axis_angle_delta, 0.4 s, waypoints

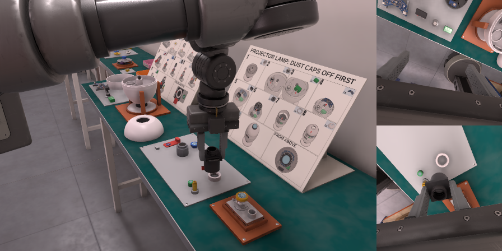R 489 -244 920, 0 1 -100, 86 -50 0, 38. L 529 482 1053, 0 0 -100, 0 -100 0, 110. Camera 47 -710 1315, 56 70 -45, 78 -63 -2

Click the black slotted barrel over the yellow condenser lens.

right position: -1.5 -6.5 1.0; rotation: 0.00 0.00 -1.00 47.0; gripper: 2.9
left position: 0.0 0.0 0.0
